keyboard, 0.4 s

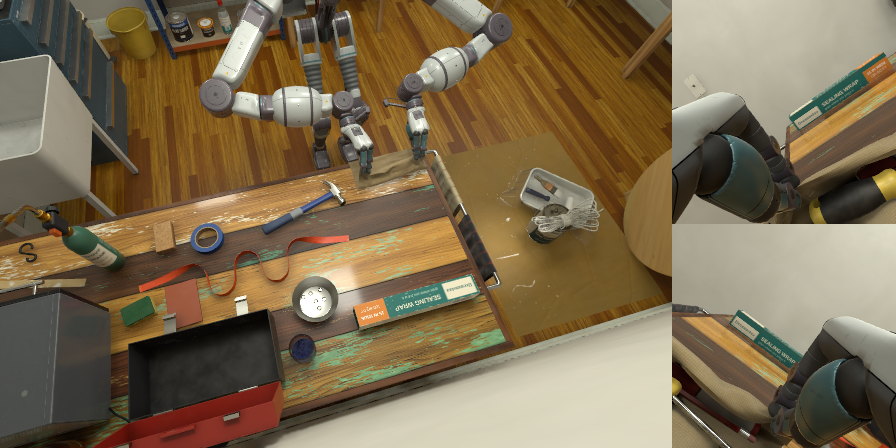R 115 1126 789, 15 82 -55, 32 -56 -76, 0, tips 20 48 154, 30 60 154, 4 59 153. L 316 1118 853, 15 83 -54, -17 56 81, 0, tips 24 -47 155, 30 -64 155, 10 -60 155. Base. Camera 1192, 0 90 44, 100 0 0

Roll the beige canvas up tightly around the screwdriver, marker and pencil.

R> a7 f14 w24 k9 e1 l3 L> a5 f17 w18 k9 l2
